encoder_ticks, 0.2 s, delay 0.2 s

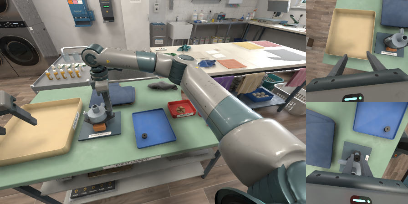R joints 90 17 -81 84 -91 98 165, 654 -38 131, 0 0 -100, -99 14 0, 25. L joints 87 52 -67 124 -104 102 70, 591 272 210, 40 3 -91, 6 -100 0, 77. Torso joints 682. Base. Head -25 40. Camera 133 -35 558, 69 -33 -64, -43 -90 0
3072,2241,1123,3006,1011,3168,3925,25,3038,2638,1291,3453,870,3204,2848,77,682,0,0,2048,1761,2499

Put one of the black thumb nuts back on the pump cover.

3072,2241,1121,3006,1012,3167,3732,36,3038,2638,1291,3453,870,3204,2848,77,682,0,0,2048,1761,2499
